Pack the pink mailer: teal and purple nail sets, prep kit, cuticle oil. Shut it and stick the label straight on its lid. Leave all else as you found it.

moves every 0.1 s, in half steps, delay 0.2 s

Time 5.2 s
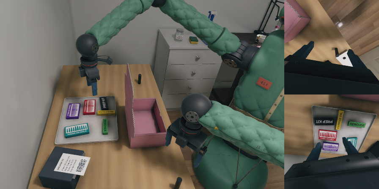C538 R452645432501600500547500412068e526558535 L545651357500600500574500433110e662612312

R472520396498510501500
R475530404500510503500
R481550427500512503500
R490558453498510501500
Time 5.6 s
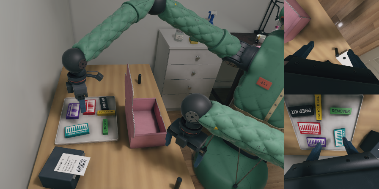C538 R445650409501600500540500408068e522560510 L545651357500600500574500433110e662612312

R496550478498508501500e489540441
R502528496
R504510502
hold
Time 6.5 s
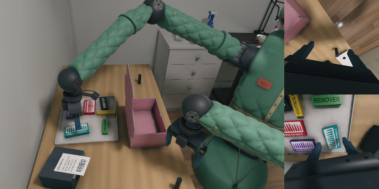C538 R442663400500600500533500406068e520567495 L545651357500600500574500433110e662612312

hold
hold
R504496502
hold
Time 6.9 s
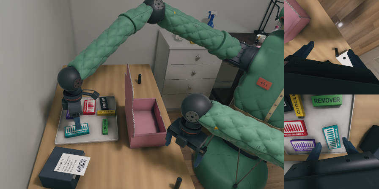C538 R442662401500600500533500406068e520566496 L545651357500600500574500433110e662612312

hold
R504514499
R503532498
R502542499502502499500
R502538499
R503534500
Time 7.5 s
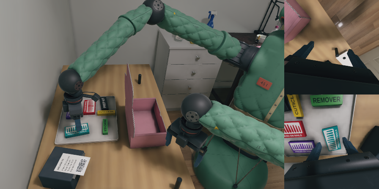C538 R442666401500600500533500406068e519568495 L545651357500600500574500433110e662612312

R503526500
R503512500
hold
hold
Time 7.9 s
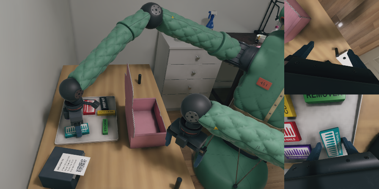C538 R442675400500600500533500405068e518572493 L545651357500600500574500433110e662612312

hold
R503496500500500500497
R503496500500500500497
R503496500500500500497
R503496500501500502497
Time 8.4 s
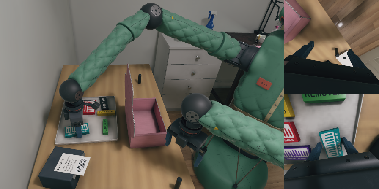C538 R442675400501600500533500405065e517572493 L545651357500600500574500433110e662612312

R503496500501500502497
R503494500498500501497
R503494500498500501497
R504496502500500500497
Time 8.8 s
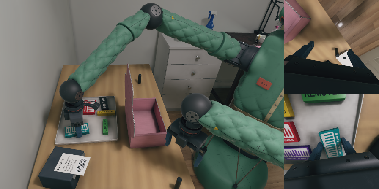C538 R442675400500600500533500405059e518572493 L545651357500600500574500433110e662612312

R503496500500500500497
R503496500500500500497
hold
R503496500500500500497
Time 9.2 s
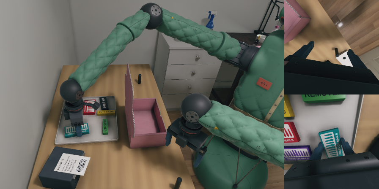C538 R442675400500600500533500405056e518572493 L545651357500600500574500433110e662612312

R503496500500500500497
R503496500500500500497
R503486500500500500497
R503468500500500500497
R504440502500500500497
R504414502500502500497
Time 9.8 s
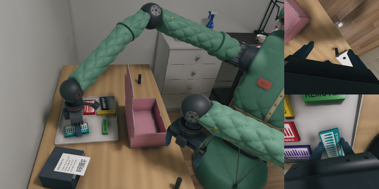C538 R442674400500600500533500405055e518572493 L545651357500600500574500433110e662612312

R507400512500502500497
R512404533500502500497e513468518
R521426562500504500497e511468544
R529458588500504500497
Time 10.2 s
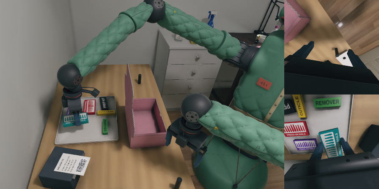C538 R443657402500600500532500405055e520566497 L545651357500600500574500433110e662612312

R534486606500504500497
R536496608500502500497
R537496607502502499497
R537496607503502500497
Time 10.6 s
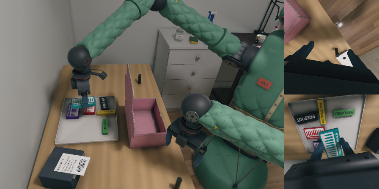C538 R449650421500600499529499404055e523558516 L545651357500600500574500433110e662612312

R536496608503504500497
R535496611500504500497e519514593
R538496611500504500497
R541496609502502499497
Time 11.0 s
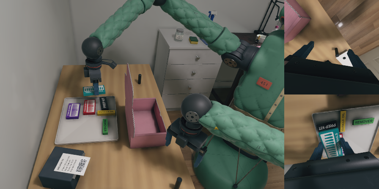C538 R456650444500600500527500404055e527557541 L545651357500600500574500433110e662612311

R547496600502502499497
R555496584502504499500
R563496571502504499497e520548580
R571496555502502499497
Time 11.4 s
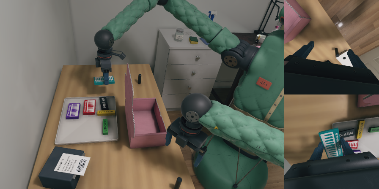C538 R465650466500600499525499403055e535562565 L545651357500600500574500433110e662613312

R577496543502502499497e523526555
R588494534503502500497e531494539
R601494522501504502497e536480531
R608496502500504500497e525480516
